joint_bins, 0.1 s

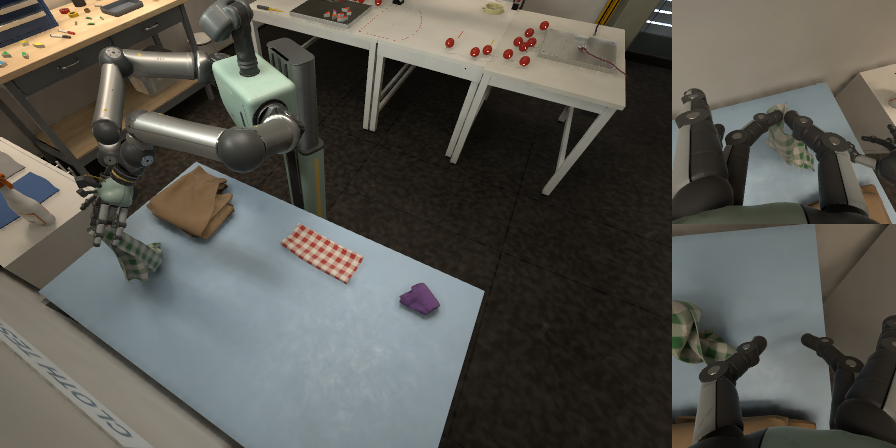R joints 108 18 -117 92 -45 -11 -131, 688 -9 927, 53 23 -81, 41 -91 1, 40, tips 0 -29 145, 23 102 129, 0 28 146, -23 102 129. L joints 132 43 -114 115 -68 -20 -108, 661 222 1135, 78 6 -62, 7 -100 -1, 0, tips 0 9 146, 23 -90 139, 0 -8 148, -23 -80 144. Torso joints 670. Base. Camera 451 1022 1824, -36 -48 -80, -80 60 0

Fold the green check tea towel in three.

128 128 128 128 128 128 128 80 128 128 128 128 128 128 128 128 128 128 128 128 128 128 128 128 128 128 128 0 128 128 128 128 128 128 128 128 128 128 128 128 128 128 128 128
